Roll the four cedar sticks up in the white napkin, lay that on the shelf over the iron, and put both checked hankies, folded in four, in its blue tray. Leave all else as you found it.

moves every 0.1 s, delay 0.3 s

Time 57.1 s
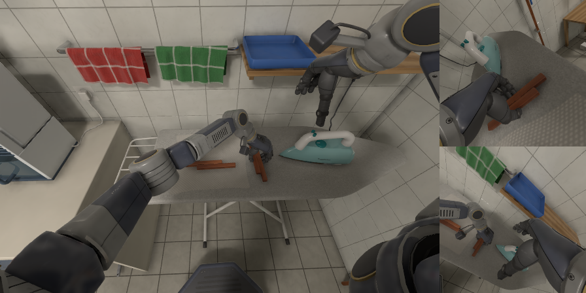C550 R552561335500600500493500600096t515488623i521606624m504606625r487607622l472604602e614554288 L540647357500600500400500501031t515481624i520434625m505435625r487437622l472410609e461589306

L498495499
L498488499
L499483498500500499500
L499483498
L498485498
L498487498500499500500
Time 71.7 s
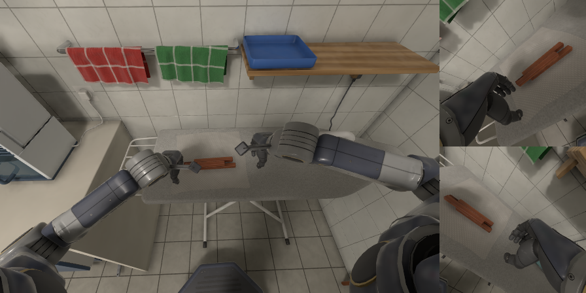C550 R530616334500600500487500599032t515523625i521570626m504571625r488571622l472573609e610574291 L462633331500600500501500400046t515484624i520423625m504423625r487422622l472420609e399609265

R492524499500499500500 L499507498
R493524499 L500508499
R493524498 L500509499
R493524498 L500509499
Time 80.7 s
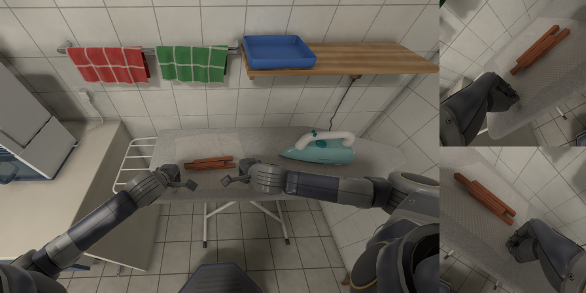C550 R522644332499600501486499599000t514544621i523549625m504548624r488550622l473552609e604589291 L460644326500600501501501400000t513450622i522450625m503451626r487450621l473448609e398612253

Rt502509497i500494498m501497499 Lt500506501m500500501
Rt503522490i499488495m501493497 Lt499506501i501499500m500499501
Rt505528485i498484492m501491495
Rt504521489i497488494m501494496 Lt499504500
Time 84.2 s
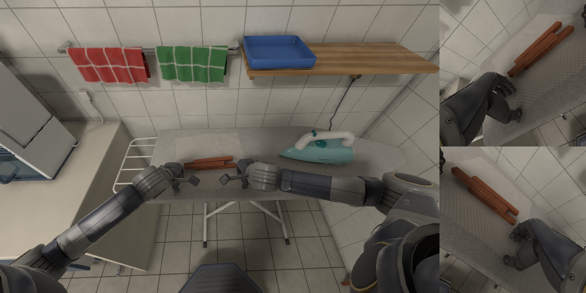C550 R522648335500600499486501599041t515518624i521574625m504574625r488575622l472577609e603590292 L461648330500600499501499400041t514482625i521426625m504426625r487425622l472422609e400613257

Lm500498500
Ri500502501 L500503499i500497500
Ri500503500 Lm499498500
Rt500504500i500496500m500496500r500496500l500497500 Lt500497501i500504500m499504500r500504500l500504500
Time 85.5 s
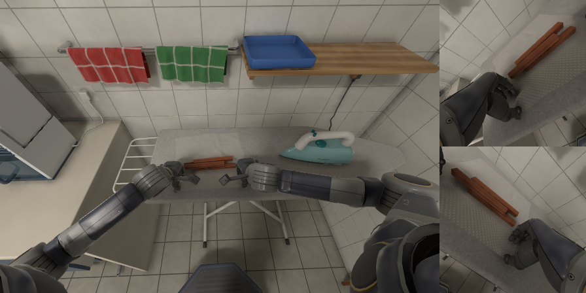C550 R521648336500600501485499599031t514521624i521567626m504567625r488568622l472570609e603591292 L461648332500600499501499400029t515476625i521431626m504433625r487433622l472430609e400613258

Rt502517496i500492498r500495500l500495500 Lt500500501i500502500m500502500r500503500l500503500
Rt500507499m500497500r500497500l500497500 Lt499506503m500500501r500503500l500503500
Rt499498502i500500501r500497500l500497500 Lt499508503i500498501r500503500
Rt499495502i500502501r500497500l500497500 Lr500503500l501503500
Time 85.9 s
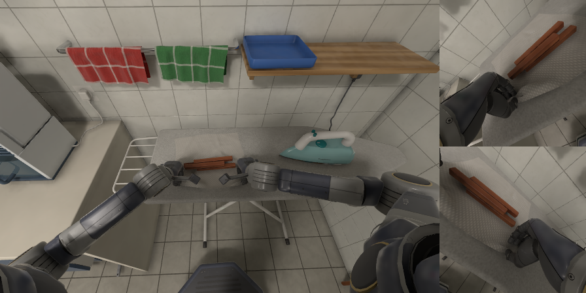C550 R521648336500600501485499599010t516536622i521558623m504563624r488561622l473563609e602590292 L461648332500600499501499400000t516456619i521442623m504439623r487439622l472437609e401613257

Ri500501501m500498501r500497500l500497500 Lt500505501i500498501m500500501
R500501499t500496501r500497500l500497500 Lt500504501
Rt500496501 Li500498501
Rr500498500 Lt500503501
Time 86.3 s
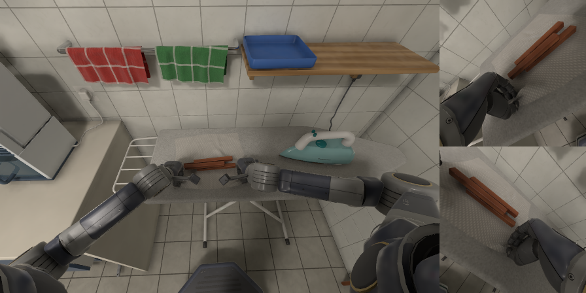C550 R521648336500600501485499599009t516536622i521558624m504562624r488558622l473560610e603591292 L461648332500600499501499400009t515464622i521442624m504439624r487443622l472441609e401613257

Rt500499501m500498500l500499500 Lt500501501
Rt501509498i500495499m500496499 Lt501491498i500503500m500503500
R500501500t502520492i499489496m501493497 L499502500t502479492i499510497m500506498
R500501501t503529486i499484493m501490496r500499500l500498500 L500502501t504470486i499516494m500509497r500501500l500501500
R500500501t503523489i499486494r500498500 L500501501i499514494m500508497r500502500l500502500
R500500502 L499501501t503478489i500515494
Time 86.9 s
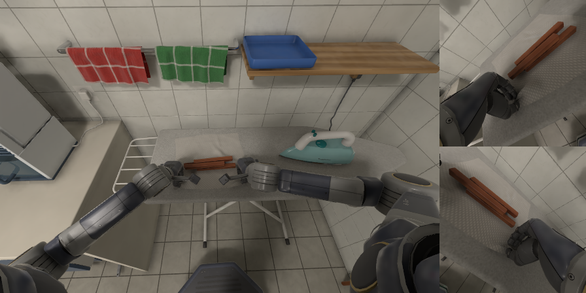C550 R521648336500600501485499599004t516538622i521555624m504559625r488554622l472557610e602591292 L461648332500600499501499400006t516462623i521442624m504440624r487443622l473442609e400613257

Ri500485494m500494498r500498500l500498500 L499501502t503477488m500505498r500502500l500502500
R500500501t504519490i500484493m500493497r500497500l500497500 Li499516494m500506498r500502500l500502500
Rt504520490m500492497 Lt502476488r500502500
Ri500483493 Li498517494r500502500l500502500
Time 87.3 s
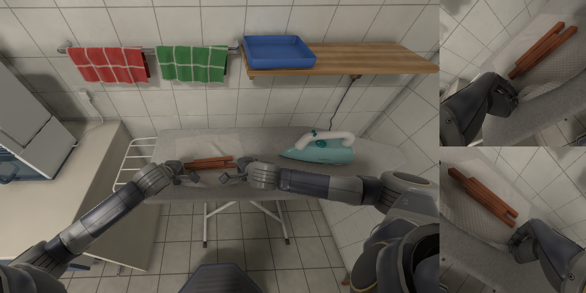C550 R521648337500600501485499599000t515546620i519554624m505554623r488553622l472555610e602590292 L461648333500600499501499400000t517457621i522444624m504445623r487445622l473443609e401613258

Rr500499500 Li499518493m501505498r500502500
Rt505522489m501492497r500499500l500499500 Lt503475487m501506498r500502500l500502500
Rt505522489i502482493m501492497r500498500l500498500 Lt502474487i497518492r500502500l500502500
Ri502482492 Li495518492m500505498
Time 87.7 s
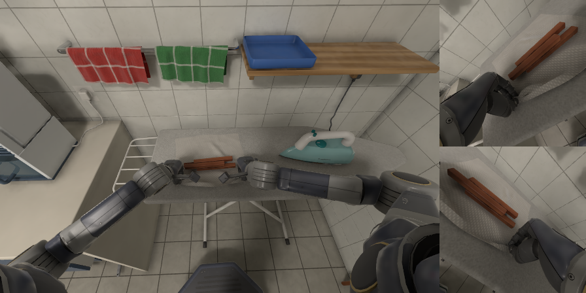C550 R521648337500600501485499599000t514545620i517553624m504553624r488550622l472552610e602590292 L461648333500600499501499400000t517457621i522444625m504447623r487448622l472446609e401613258

Rt505523488i501481492m500491496 L502502499r500501500
Rr500499500l500499500 Li494519492m500505498r500501500l500501500
L498503500500500501500i500522491
Rt505523488m501490496r500499500 Lr500501500
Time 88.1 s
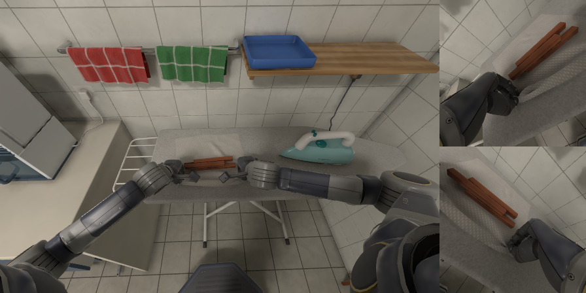C550 R521648337500600501485499599000t514546621i519552625m504553624r488548622l472550610e602590292 L461648333501600499501499400000t516455621i522443625m504449623r487450622l472448609e401613258

Lt502475486m501505498l500501500
Lr500501500
Rt505524487i497482491
Rm502490495
hold
Ri497483492
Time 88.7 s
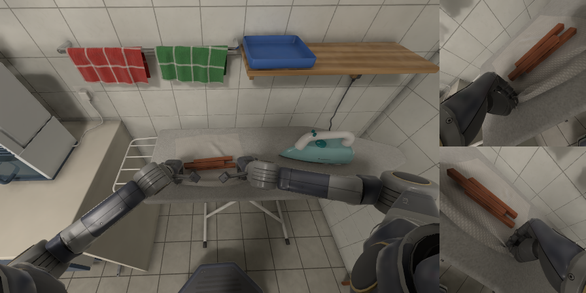C550 R521648338500600501485499599000t514546621i522550625m503552625r488547622l472549610e602590293 L461648333500600500500500400000t517455622i519443626m504450623r487451622l472449609e401613259

hold
hold
Ri498481491
Ri499481491
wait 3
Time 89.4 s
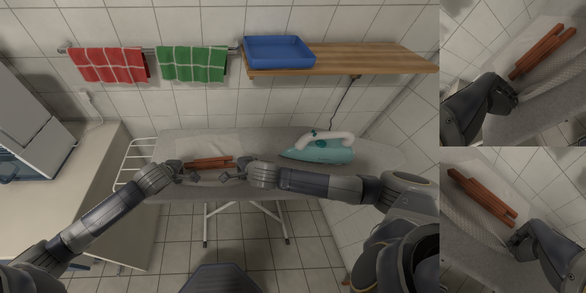C550 R521648338500600501485499599000t514546621i521550625m504552625r488547622l472549610e602590293 L461648333500600500500500400000t517455622i518443626m504450623r487452622l472450609e401613259

hold
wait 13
R500498500498500500500 L498500500498499500500
R500495501497500500500 L497496500497499500500
R500493502497500499500 L498493501497500501500
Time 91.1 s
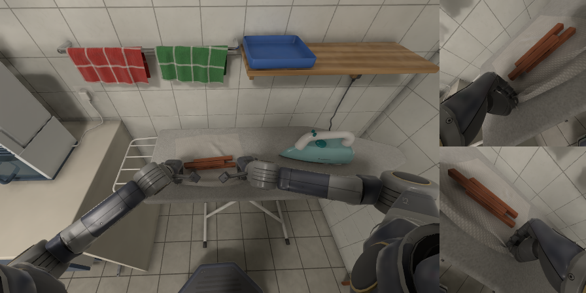C550 R521648338500600501485499599000t514546621i521550625m504552625r488547622l472549610e602590293 L461648333500600500500500400000t517455622i518443626m504450623r487452622l472450609e401613259

R501491502497500499500 L499491501498500501500
R501491502497500500500 L499492501498500500500
R501492502496500500500 L499492502497500500500
R501492504494500499500 L498492503495500500500
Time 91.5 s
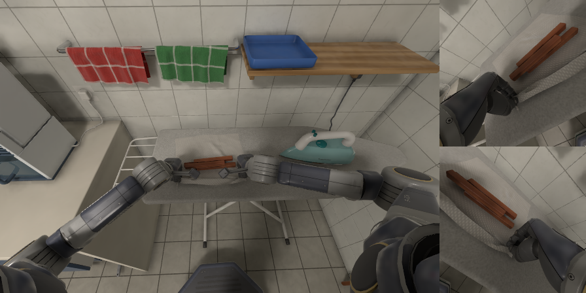C550 R521646338501600497486503599000t514546621i521551625m504552625r488547622l472549610e602588294 L461646333500600496501496400000t517455622i518443626m504450623r487452622l472450609e401612260

R501493505493500499500 L498492505493500500500
R501493507492500499500 L497493506492500500500e500487521
R501492507492500499500 L498493507492500500500
R500493507492500498500 L498493507492500500500
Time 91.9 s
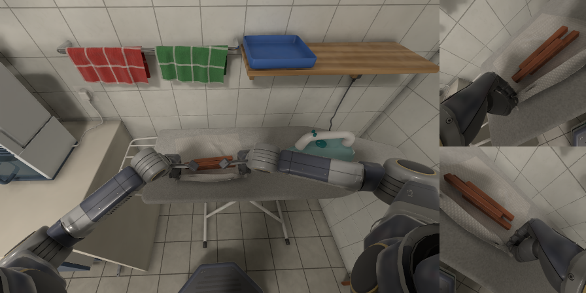C550 R522642340501599489486511598000t514546621i521551625m504552625r488547622l472549610e601585297 L460642335500599489501489401000t517455622i518442626m504450623r487452622l472450609e401610265

R501495507492500498500e492496509 L498494507492500500500
R500495508491500499500 L498495509490500500500
R500496509490500499500 L498496510489500500500
R501497511489500498500 L498497510489500501500
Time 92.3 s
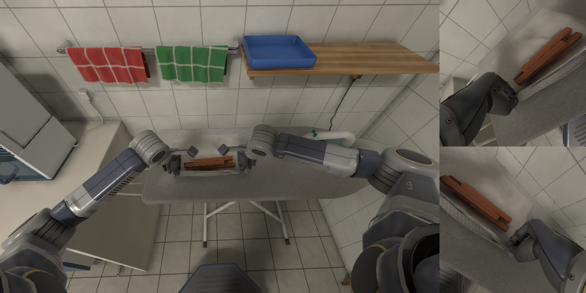C550 R522640342504597476486524596000t514546621i521551625m504552625r488547622l472549610e599581301 L460640338500597477501477403000t517455622i518442626m504450623r487452622l472450609e401605274

R501498511489500498500 L497498510489500501500
R500498512489500498500 L497498511489500500500i501523490
R500499511490500498500 L498499511490500500500
R501499506494500499500 L498500507494500500500
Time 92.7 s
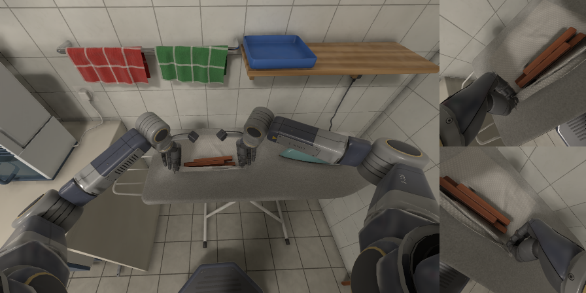C550 R522638346506592461487539591000t514546621i521551625m504552625r488547622l472549610e594578305 L459638342500592461501461408000t517455622i518442626m504450623r487452622l472450609e404600283

Lt500475486i497523490m500504498
L500499498
Ll500501500
Lr500501500
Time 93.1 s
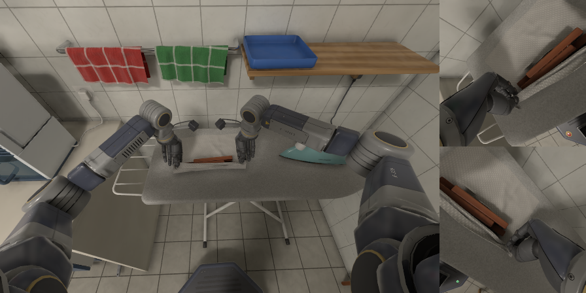C550 R522637350507586450487550585000t514546621i521551625m504552625r488547622l472549610e588576309 L459638345501586449500449414000t519454621i523442626m504451622r487452622l472450609e408596289

hold
hold
hold
hold
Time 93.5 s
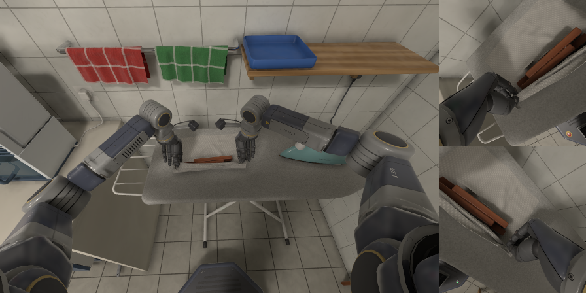C550 R522637350507587450487550586000t514546621i521551625m504552625r488547622l472549610e588576310 L459637345501587450500450413000t519454621i523442627m504452622r487452622l472450609e408596290

hold
hold
hold
hold
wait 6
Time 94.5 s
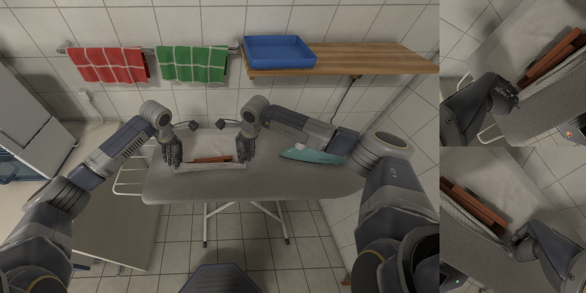C550 R522637350507587450487550586000t514546621i521551625m504552625r488547622l472549610e588576310 L459638345500587450500450413000t519453621i523442627m504452622r487452622l472450609e408596290

hold
R500500504498500500500 L499500504499500500500
R500501508497500500500 L498500508497500500500
R500501509497500499500 L498501510496500500500
R500502509496500499500 L499502510496500500500
R500502509496500499500 L499502508497500500500
